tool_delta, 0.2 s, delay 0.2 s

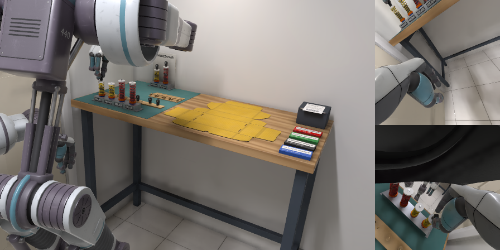R -380 352 1476, -1 100 0, -29 -1 -96, 8, tips 22 38 153, 23 78 155, 9 54 93. L -442 645 1131, 0 100 0, -19 0 -98, 20, tips 22 -38 153, 30 -78 154, 6 -78 154. Base. Camera 1333, 2 36 93, 100 -6 0

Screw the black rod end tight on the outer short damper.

R500499499502502541493t500504500i500494500m500499500 L500500499500500500501t500500500i500499500m500500500 B500500500
